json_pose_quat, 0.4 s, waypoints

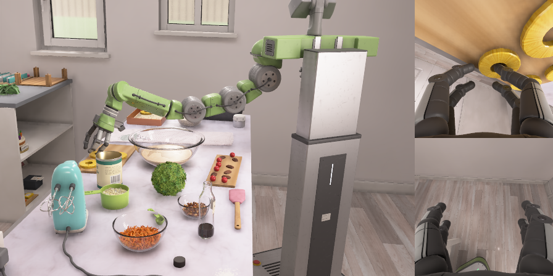R 479 -381 1150, 64 -30 -71, -42 -91 0, 126, tips 18 -74 147, 18 74 147, -18 74 147, -18 -74 147. L 184 910 944, -9 48 -87, -98 -18 0, 33, tips 18 25 147, 18 -24 146, -18 -24 146, -18 24 147. Base. Camera -1472 1184 1519, 86 -40 -30, -42 -91 3
{"right": {"position": [0.479, -0.381, 1.150], "rotation": [0.082, 0.903, -0.198, 0.373], "gripper": 0.126, "thumb": [0.018, -0.074, 0.147], "index": [0.018, 0.074, 0.147], "middle": [-0.018, 0.074, 0.147], "ring": [-0.018, -0.074, 0.147]}, "left": {"position": [0.184, 0.910, 0.944], "rotation": [0.163, -0.743, 0.619, 0.193], "gripper": 0.033, "thumb": [0.018, 0.025, 0.147], "index": [0.018, -0.024, 0.146], "middle": [-0.018, -0.024, 0.146], "ring": [-0.018, 0.024, 0.147]}, "base": [0.000, 0.000, 0.000]}

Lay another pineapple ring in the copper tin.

{"right": {"position": [0.479, -0.380, 1.150]}, "left": {"position": [0.184, 0.910, 0.943], "rotation": [0.161, -0.744, 0.620, 0.193], "gripper": 0.013, "thumb": [0.018, 0.016, 0.146], "index": [0.018, -0.016, 0.146], "middle": [-0.018, -0.017, 0.146], "ring": [-0.018, 0.016, 0.146]}}
